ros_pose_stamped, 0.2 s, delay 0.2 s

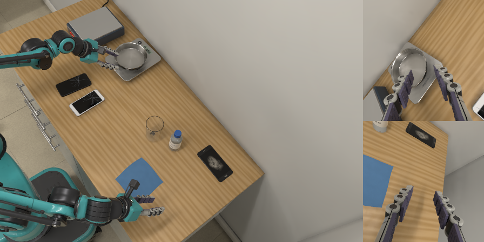R 415 -443 136, 68 -21 -71, 4 -94 32, 44. L 635 147 145, 69 -17 -71, -53 -78 -33, 44. Camera 175 -639 1330, 38 29 -88, 78 -61 13
right_pose: {position: {x: 0.4151, y: -0.4431, z: 0.1355}, orientation: {x: 0.920, y: 0.078, z: 0.355, w: 0.146}}
right_gripper: {position: 0.0440}
left_pose: {position: {x: 0.6350, y: 0.1468, z: 0.1447}, orientation: {x: -0.864, y: 0.328, z: -0.379, w: 0.047}}
left_gripper: {position: 0.0440}

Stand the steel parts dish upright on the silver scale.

right_pose: {position: {x: 0.4150, y: -0.4430, z: 0.1357}, orientation: {x: 0.920, y: 0.078, z: 0.355, w: 0.146}}
left_pose: {position: {x: 0.6126, y: 0.1526, z: 0.1644}, orientation: {x: -0.864, y: 0.327, z: -0.380, w: 0.047}}
